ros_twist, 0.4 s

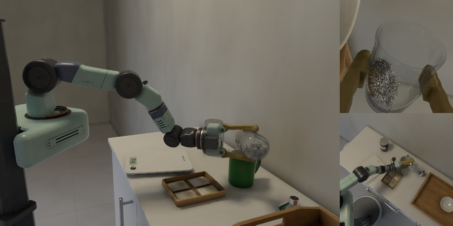R 256 -518 156, 6 -100 4, 10 5 99, 67. Camera -474 -594 439, 88 38 -27, 40 -92 1

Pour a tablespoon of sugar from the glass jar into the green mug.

twist: {linear: {x: 0.010, y: 0.004, z: 0.001}, angular: {x: -0.11, y: 0.23, z: -0.03}}
gripper: {position: 0.059}
